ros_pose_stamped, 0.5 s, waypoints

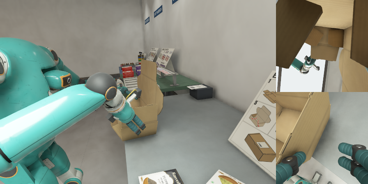R 438 -233 934, 31 60 -74, 53 -76 -39, 47, tips 0 -33 146, 12 32 146, -12 32 147. L 429 139 897, 6 -98 -21, 99 8 -7, 126, tips 0 75 146, 12 -83 142, -12 -83 142. Base. Camera 402 -735 1197, 12 95 -29, 98 -16 -9
right_pose: {position: {x: 0.4378, y: -0.2330, z: 0.9335}, orientation: {x: -0.907, y: -0.220, z: -0.236, w: 0.271}}
right_gripper: {position: 0.0474}
right_thumb: {thumb_x: 0.0000, thumb_y: -0.0326, thumb_z: 0.1457}
right_index: {index_x: 0.0115, index_y: 0.0319, index_z: 0.1465}
right_middle: {middle_x: -0.0115, middle_y: 0.0317, middle_z: 0.1468}
left_pose: {position: {x: 0.4292, y: 0.1390, z: 0.8975}, orientation: {x: 0.512, y: 0.586, z: -0.446, w: 0.443}}
left_gripper: {position: 0.1261}
left_thumb: {thumb_x: 0.0000, thumb_y: 0.0746, thumb_z: 0.1460}
left_index: {index_x: 0.0115, index_y: -0.0835, index_z: 0.1424}
left_middle: {middle_x: -0.0115, middle_y: -0.0833, middle_z: 0.1424}
base: {forward: 0.0000, left: 0.0000, turn_left: 0.000}

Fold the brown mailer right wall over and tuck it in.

right_pose: {position: {x: 0.4381, y: -0.2327, z: 0.9334}, orientation: {x: -0.907, y: -0.220, z: -0.236, w: 0.271}}
right_gripper: {position: 0.0476}
right_index: {index_x: 0.0115, index_y: 0.0320, index_z: 0.1464}
right_middle: {middle_x: -0.0115, middle_y: 0.0320, middle_z: 0.1469}
left_pose: {position: {x: 0.4299, y: 0.1389, z: 0.8933}, orientation: {x: 0.507, y: 0.590, z: -0.452, w: 0.436}}
left_gripper: {position: 0.1144}
left_thumb: {thumb_x: 0.0000, thumb_y: 0.0748, thumb_z: 0.1458}
left_index: {index_x: 0.0115, index_y: -0.0552, index_z: 0.1516}
left_middle: {middle_x: -0.0115, middle_y: -0.0527, middle_z: 0.1511}
base: {forward: 0.0002, left: -0.0005, turn_left: 0.000}
